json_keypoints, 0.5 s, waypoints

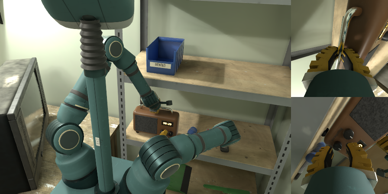R 509 -122 59, 100 1 0, -1 74 67, 34. L 593 -29 182, 75 0 -67, -67 0 -75, 7. Camera -513 -302 875, 84 26 -49, 30 -95 1
{"right": {"points": [389.0, -123.2, 58.9, 509.2, -142.2, 40.5, 508.9, -102.1, 76.9]}, "left": {"points": [503.6, -29.4, 261.5, 584.0, -29.1, 171.3, 602.3, -29.1, 191.8]}}

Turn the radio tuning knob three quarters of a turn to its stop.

{"right": {"points": [413.0, -132.1, 59.7, 533.1, -150.6, 41.9, 532.8, -111.8, 77.2]}, "left": {"points": [503.0, -29.0, 261.3, 585.6, -29.1, 173.6, 600.0, -29.0, 189.8]}}
